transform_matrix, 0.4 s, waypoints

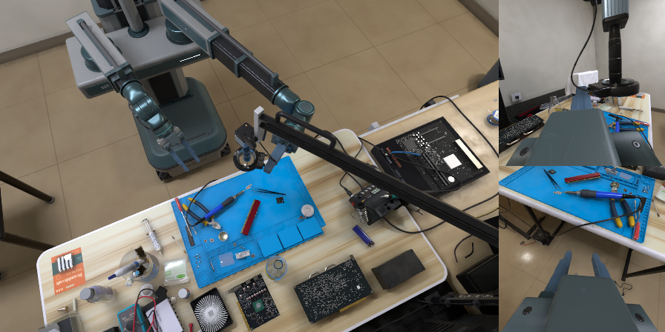R 610 -4 17, 66 26 -71, 36 -93 -1, 40. L 820 192 227, 59 -79 18, -80 -60 0, 0. Camera 1109 24 981, -38 15 -91, 40 91 -2
right matrix: 0.661 0.361 0.658 0.610 0.251 -0.933 0.259 -0.004 0.707 -0.007 -0.707 0.017; gripper: 0.040
left matrix: -0.107 -0.799 0.591 0.820 0.142 -0.601 -0.787 0.192 0.984 0.000 0.177 0.227; gripper: 0.000

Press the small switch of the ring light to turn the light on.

right matrix: 0.662 0.361 0.658 0.610 0.251 -0.933 0.259 -0.004 0.707 -0.006 -0.708 0.017
left matrix: -0.106 -0.800 0.590 0.814 0.140 -0.599 -0.788 0.195 0.984 -0.001 0.176 0.227
